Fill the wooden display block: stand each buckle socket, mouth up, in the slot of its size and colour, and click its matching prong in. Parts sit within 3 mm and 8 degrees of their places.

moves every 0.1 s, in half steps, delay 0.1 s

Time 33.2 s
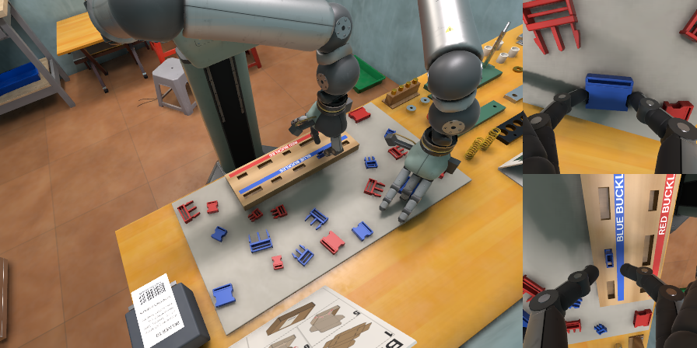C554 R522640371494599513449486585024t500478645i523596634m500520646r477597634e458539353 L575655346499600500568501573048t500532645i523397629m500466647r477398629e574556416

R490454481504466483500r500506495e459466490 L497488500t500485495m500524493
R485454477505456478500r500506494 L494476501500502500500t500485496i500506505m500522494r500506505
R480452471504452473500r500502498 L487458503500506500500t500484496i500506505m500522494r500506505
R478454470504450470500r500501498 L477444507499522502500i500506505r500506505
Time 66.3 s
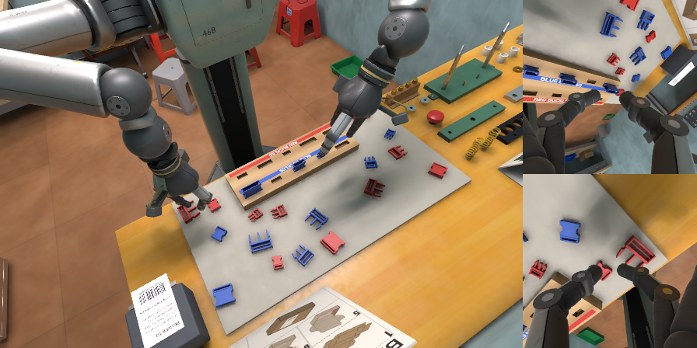C554 R443640334501600501402501522016t500482645i523600631m500516647r477602629e374545345 L523616350450582473462451422021t500520645i523398629m500481647r477397629e588542440

R510488513500474500500t500495500m500506500 L502494504491516495500
R522482523497446500500t500491500m500509500 L502492504480532489500
R532504534497420500500t500491500i500503497m500509500 L500498503471544484500
R537534537499410502500t500493500e548500479 L496506502470550483500
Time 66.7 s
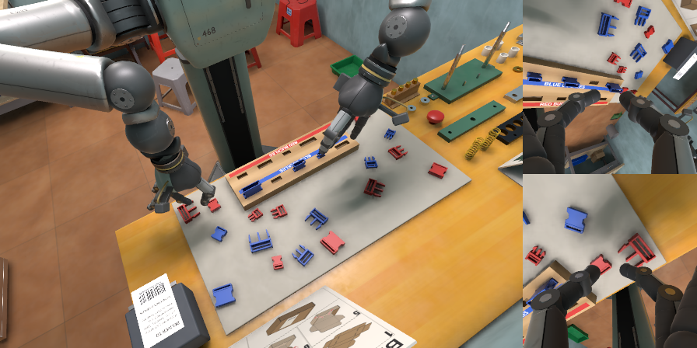C554 R445638337501600500400501501024t500478645i523601631m500521647r477602629e376543344 L523615350450582473451447431021t500520645i523398629m500481647r477397629e588541441

R529548531499426502500e548506479 L494508501474542487500
R518546520500452500500e535512485 L494508498484528492500
R505528509500478500500 L497504500493512497500
L497498503
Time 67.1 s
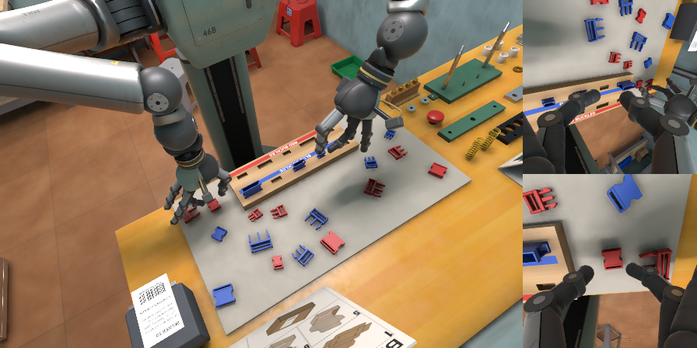C554 R452647343500600500413500450037t500472645i523601631m500527647r477602629e385544341 L522617350450582473429443459021t500520645i523398629m500481647r477397629e587540440

hold
R500498503
R502500501
R500510500
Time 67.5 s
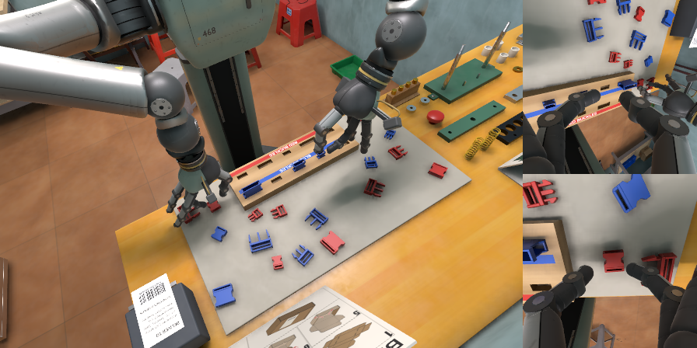C554 R452648343500600500415500448037t500472645i523601631m500527647r477602629e386545340 L522617350450582473428443461021t500520645i523398629m500481647r477397629e587540440

R500518500500500497500
R499522502
R499522502
R500520503
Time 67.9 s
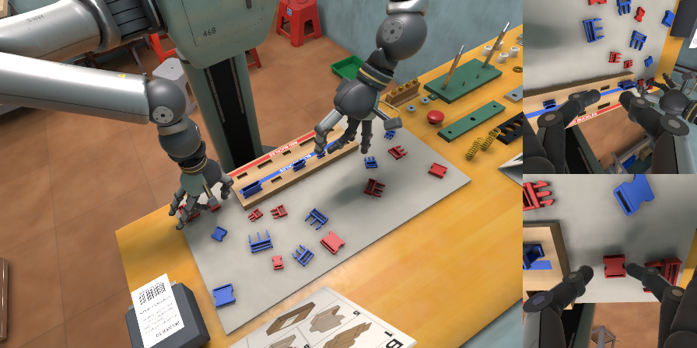C554 R452652343501600500415501448037t500472645i523601631m500527647r477602629e385547340 L522617350449582473428443460021t500520645i523398629m500481647r477397629e587540440

R500514503t500502500i500502498m500498500
Rt500505500m500495500 L500498503
Rt500509500m500493500 L500496503
Rt500505500m500490500
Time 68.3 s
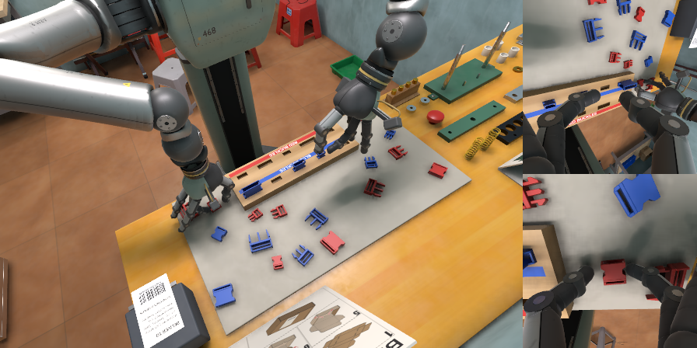C554 R452655343501600500415500448035t500473645i523600631m500526646r477602629e386549339 L522617350449582473428443460021t500520645i523398629m500481647r477397629e587540440

Rt500505500m500495500
Rt500504500m500494500
R502502504m500493499 L502498501
R502500504
